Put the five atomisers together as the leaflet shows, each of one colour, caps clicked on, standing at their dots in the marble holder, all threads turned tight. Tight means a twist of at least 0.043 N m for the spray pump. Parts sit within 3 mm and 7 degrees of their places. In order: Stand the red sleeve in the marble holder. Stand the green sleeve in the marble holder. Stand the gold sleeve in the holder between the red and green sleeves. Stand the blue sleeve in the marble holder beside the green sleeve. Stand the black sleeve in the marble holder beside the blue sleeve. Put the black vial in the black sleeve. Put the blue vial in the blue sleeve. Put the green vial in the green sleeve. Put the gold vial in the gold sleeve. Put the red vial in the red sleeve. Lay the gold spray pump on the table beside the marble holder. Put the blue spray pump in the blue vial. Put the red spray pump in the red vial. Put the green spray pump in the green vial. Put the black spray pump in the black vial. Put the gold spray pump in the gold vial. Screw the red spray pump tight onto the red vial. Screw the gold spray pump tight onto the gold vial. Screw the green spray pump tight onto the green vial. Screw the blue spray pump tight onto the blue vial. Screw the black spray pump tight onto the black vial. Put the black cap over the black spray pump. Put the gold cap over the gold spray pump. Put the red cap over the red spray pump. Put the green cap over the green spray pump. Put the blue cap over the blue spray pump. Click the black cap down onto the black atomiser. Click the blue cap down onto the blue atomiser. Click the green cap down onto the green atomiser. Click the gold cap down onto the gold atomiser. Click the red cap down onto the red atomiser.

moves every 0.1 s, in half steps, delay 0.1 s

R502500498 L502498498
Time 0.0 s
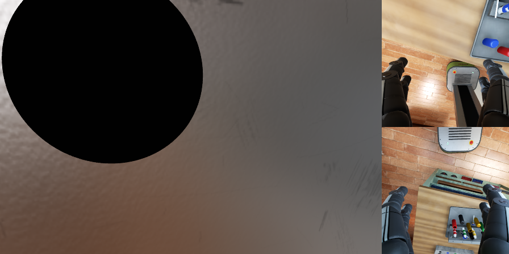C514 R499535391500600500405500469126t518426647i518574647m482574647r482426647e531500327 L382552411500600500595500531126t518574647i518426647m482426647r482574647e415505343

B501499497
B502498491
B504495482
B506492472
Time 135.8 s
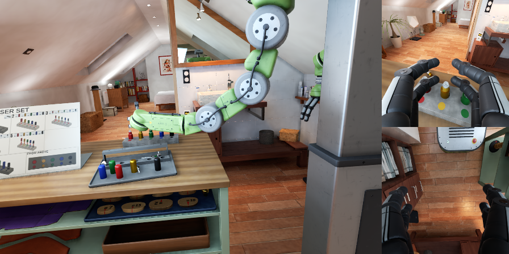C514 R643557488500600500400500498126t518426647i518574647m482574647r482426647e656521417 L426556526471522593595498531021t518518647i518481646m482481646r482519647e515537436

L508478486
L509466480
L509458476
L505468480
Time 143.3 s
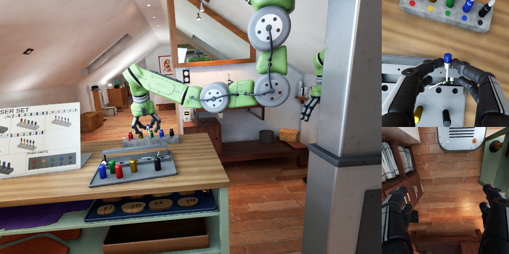C514 R643557488500600500400500498126t518426647i518574647m482574647r482426647e656522418 L448554482497588547597491522011t518517647i518490647m482468647r482533647e519519430

L521486613564506518500
L519488608560504518500
L517490600554502517500
L516494592546500515500
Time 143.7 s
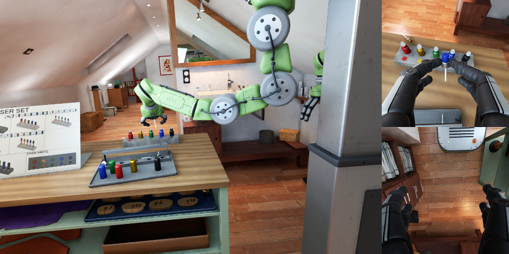C514 R643557488500600500400500498126t518426647i518574647m482574647r482426647e656522418 L451551507491559581599495515011t518513647i518486649m482468647r482533647e527529429

L514500584540500513500
L512510570532500511500
L509520556526500509500
L507530536520498505500
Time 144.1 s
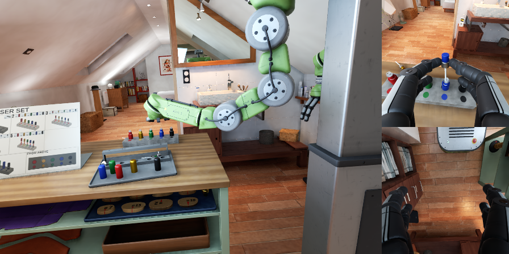C514 R643557488500600500400500498126t518426647i518574647m482574647r482426647e656522418 L454551525488535593599499514011t518513647i518486649m482468647r482533647e530535431

L504534516512498504500
L502522502
hold
L502498498502500500500
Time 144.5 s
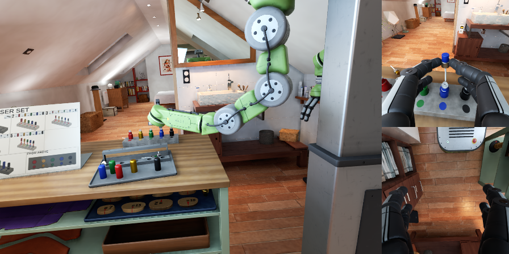C514 R643557488500600500400500498126t518426647i518574647m482574647r482426647e656522418 L454557528486527595599500514011t518513647i518486649m482468647r482533647e531539432

hold
hold
L502504496502500504500
L502510492504500508500
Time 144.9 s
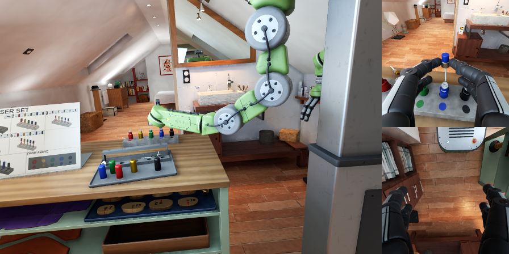C514 R643557488500600500400500498126t518426647i518574647m482574647r482426647e656522418 L454557528486526595599500514011t518513647i518486649m482468647r482533647e531539432

L502512494
L502514498
L502526498
L502538498
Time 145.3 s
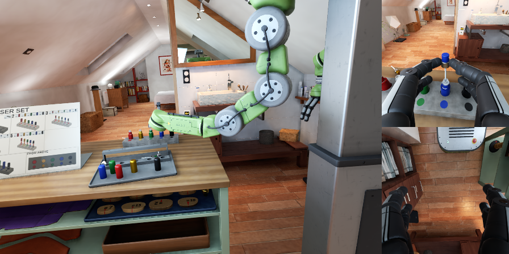C514 R643557488500600500400500498126t518426647i518574647m482574647r482426647e656522418 L454560528486524596599503514011t518513647i518486649m482468647r482533647e531540431

L502542498
L502540498
L502528498
L502512498
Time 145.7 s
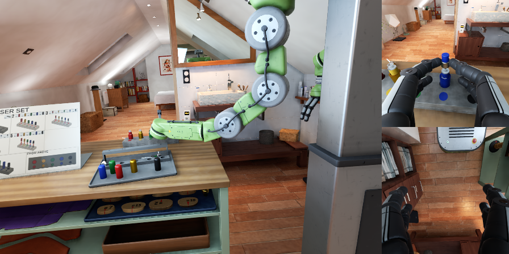C514 R643557488500600500400500498126t518426647i518574647m482574647r482426647e656522418 L454570528486524596599503514011t518513647i518486649m482468647r482533647e531542432

L502502498
hold
hold
Lt500501500i500508497
Lt500501500i500501500
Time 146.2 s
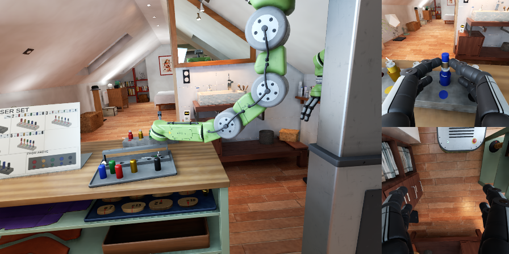C514 R644557488500600500400500498126t518426647i518574647m482574647r482426647e656522418 L454570528486524596599503514011t518513647i518486649m482468647r482533647e531542432

Li500499500m500499500r500501500
Lt500500499i500498500m500498500r500502500
Lt500501500i500498500m500497500r500503500
Lt500502500i500497500m500496500r500504500
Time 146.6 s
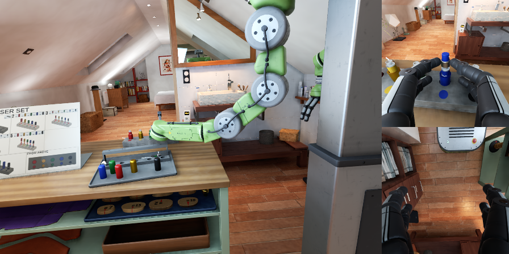C514 R643557488500600500400500498126t518426647i518574647m482574647r482426647e656522418 L454570528486524596599503514015t518515647i518484649m482467647r482534647e531542432

Lt500512500i500489499m500491500r500509500
Lt500518500i500481498m500487500r500513500
Lt500516500m500490500r500510500
Li500490499m500495500r500507500
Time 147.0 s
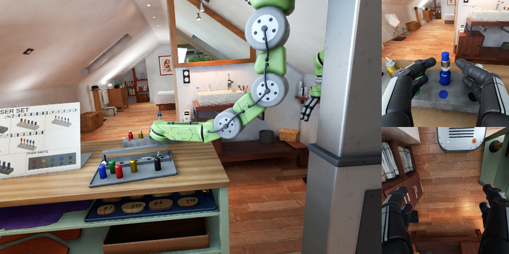C514 R643557488500600500400500498126t518426647i518574647m482574647r482426647e656522418 L454570528486525596599503514041t518529647i518472648m482457647r482543647e531542432

Li500496499m500501500
Lm500503500r500504500
Lm500504500
Lm500505500r500505500
Lm500505500
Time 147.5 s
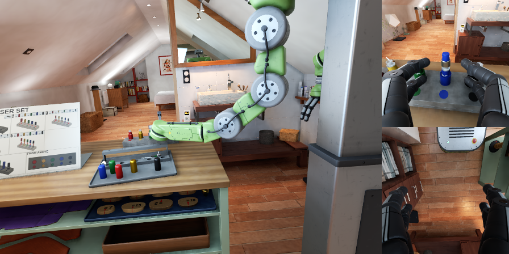C514 R643557488500600500400500498126t518426647i518574647m482574647r482426647e656522418 L454570528486524596599503514053t518534647i518465647m482457647r482545647e531542432

Lm500505500
Lm500505500r500505500
Lm500505500r500506499
hold
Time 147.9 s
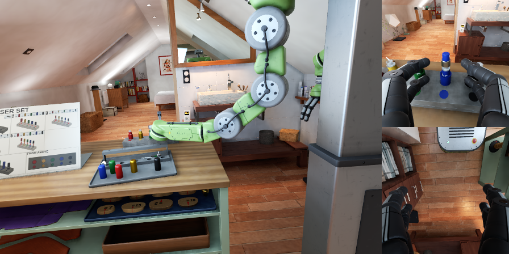C514 R643557488500600500400500498126t518426647i518574647m482574647r482426647e656522418 L454570528486524596599503514053t518534647i518465647m482463647r482545647e531542432

hold
L504490492r500506500
L507474478r500506500
L501456464498500500500r500505500
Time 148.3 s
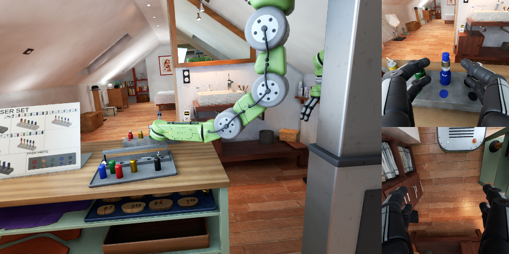C514 R643557488500600500400500498126t518426647i518574647m482574647r482426647e656522418 L454569527486525596599503514053t518534647i518465647m482465647r482549646e531542431

L489446456492500498500r500497500
L471450445488498498500r500494500
L452466429484498496500r500492500
L440482414478498495500r500493500
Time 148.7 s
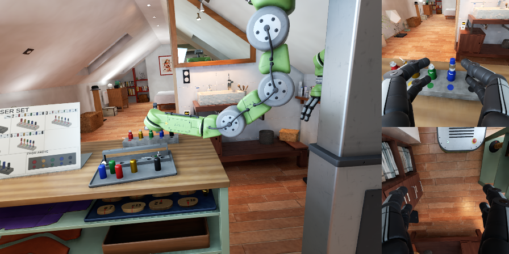C514 R644557488500600500400500498126t518426647i518574647m482574647r482426647e656522418 L449559514485533593599503515053t518534647i518465647m482465647r482546646e530539428

L429490404474498495500r500494500
L427494402472498495500r500495500
L427496400472496493500r500495500
L427498398470496493500r500495500
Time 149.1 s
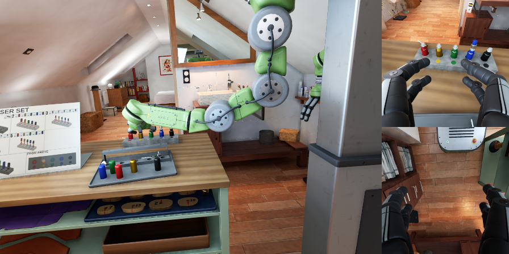C514 R643557488500600500400500498126t518426647i518574647m482574647r482426647e656522418 L433559492485551585599501516053t518534647i518465647m482465647r482540646e518532425

L427498398470496493500r500495500
L429498402470496495500r500496500
L434502408472496495500
L438504416476496497500
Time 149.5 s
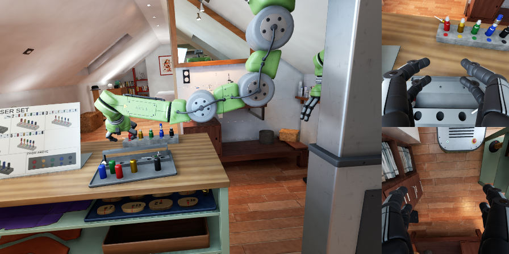C514 R643557488500600500400500498126t518426647i518574647m482574647r482426647e656522418 L419559473486567573598500518053t518534647i518465647m482465647r482536646e506524422

L444506423478496497500
L452512433480498497500
L461518443484498498500
L473528459488498500500
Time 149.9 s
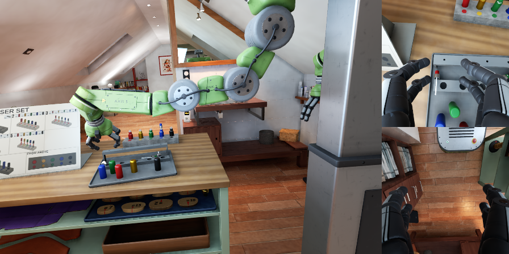C514 R643557488500600500400500498126t518426647i518574647m482574647r482426647e656522418 L407562457488577562598500520053t518534647i518465647m482465647r482535646e493514418

L485536476490498500500
L494530488494498500500
L498514496
hold
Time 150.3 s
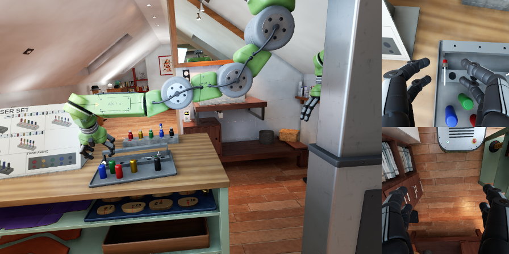C514 R643557488500600500400500498126t518426647i518574647m482574647r482426647e656522418 L403569452488581558598500521053t518534647i518465647m482465647r482535646e488511417

hold
hold
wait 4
Lt500494499i500505500m500506500r500495500
L504496500t500488499i500511500m500511500r500489500
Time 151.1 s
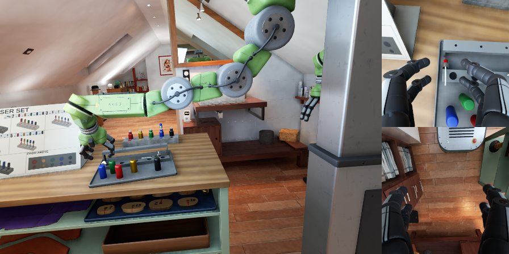C514 R643557488500600500400500498126t518426647i518574647m482574647r482426647e656522418 L403569452487581557598500521053t518534647i518465647m482466647r482535646e488511417

Lt500487500i500512500m500512500r500488500
L502498500t500488500i500512500m500512500r500488500
Lt500490500i500512500m500512500r500488500
Lt500495500i500505500m500506500r500495500
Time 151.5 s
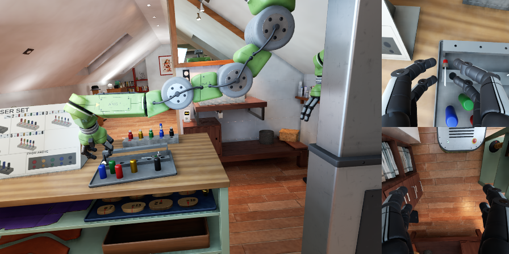C514 R643557488500600500400500498126t518426647i518574647m482574647r482426647e656522418 L403569452487581558598500521022t518518647i518480647m482480647r482521647e488511417

Lt500497500i500505500m500505500r500495500
Lt500497499i500504499m500505498r500496499
Lt500491496i500514495m500514494r500487495
Lt500499500i500502500m500502500r500499500
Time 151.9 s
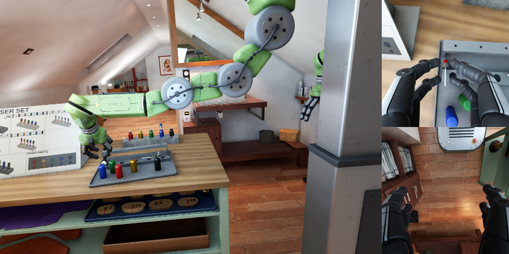C514 R643557488500600500400500498126t518426647i518574647m482574647r482426647e656522418 L403569452487581558598500521009t518512645i518487646m482488645r482513645e488511417

Lt500495498i500508497m500508497r500492497
Lt500505502i500495502m500493503r500505502
Li500496502m500495502r500503502
hold
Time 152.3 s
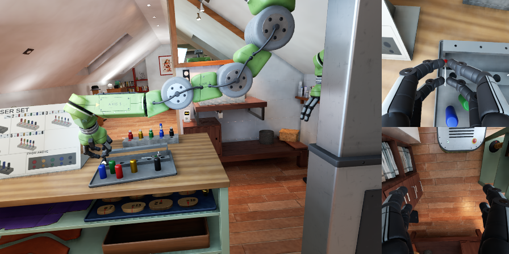C514 R643557488500600500400500498126t518426647i518574647m482574647r482426647e656522418 L403569452487581558598500521006t518511645i518490645m482490645r482511645e488511417

hold
L504514500
L504530500
L502532500
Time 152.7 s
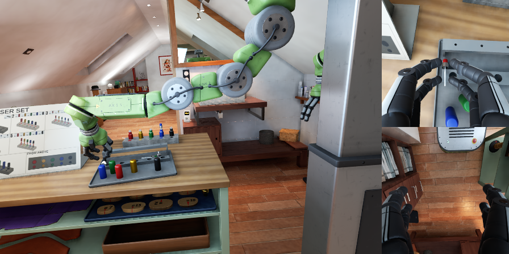C514 R644557488500600500400500498126t518426647i518574647m482574647r482426647e656522418 L403572452488581558598500521012t518515646i518486647m482486647r482514647e488512417

L502524500
L502512498
hold
hold
